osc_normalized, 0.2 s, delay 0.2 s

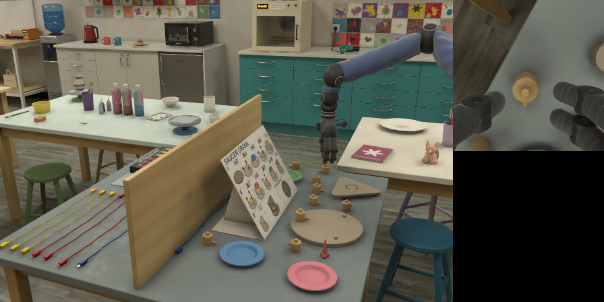R 747 -397 83, -1 0 -100, -56 83 0, 47, tips 0 -35 177, 15 34 178, -15 34 178. Base. Camera 173 1440 786, 48 -81 -34, -87 -50 -2

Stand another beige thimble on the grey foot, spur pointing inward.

[-0.002, 0.006, -0.085, 0.000, 0.000, 0.000, 0.60, 0.000, 0.020, 0.000, 0.000, -0.018, 0.000, 0.000, -0.024, 0.000, 0.000, 0.000, 0.000]
